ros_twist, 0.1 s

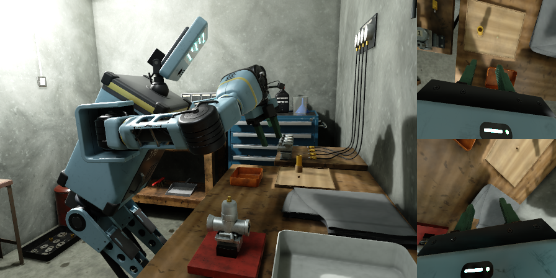R 549 -99 204, 32 10 -94, 69 66 30, 56. L 558 161 222, 32 -6 -94, -18 -98 1, 44. Base. Camera 522 -1034 376, -19 97 -18, 98 19 -3

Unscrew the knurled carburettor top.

right_twist: {linear: {x: 0.000, y: 0.000, z: 0.000}, angular: {x: 0.00, y: 0.00, z: 0.00}}
right_gripper: {position: 0.056}
left_twist: {linear: {x: 0.000, y: 0.000, z: 0.000}, angular: {x: 0.00, y: 0.00, z: 0.00}}
left_gripper: {position: 0.044}
cmd_vel: {linear: {x: -0.030, y: -0.151}, angular: {z: -0.14}}
